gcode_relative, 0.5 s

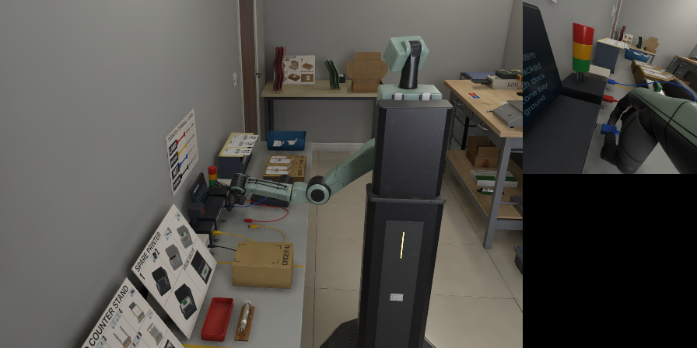R 271 722 30, 10 35 -93, 98 -17 4, 2, tips 21 40 128, 26 69 131, 8 54 76, -14 52 67. Base. Camera -1630 282 1059, 91 14 -40, 14 -99 -3

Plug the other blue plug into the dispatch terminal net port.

G91 G1 X-0.7 Y-0.1 Z-0.5 A0.0 B0.0 C0.0 S0.0
M100 (thumb) 2.0 -0.1 0.3
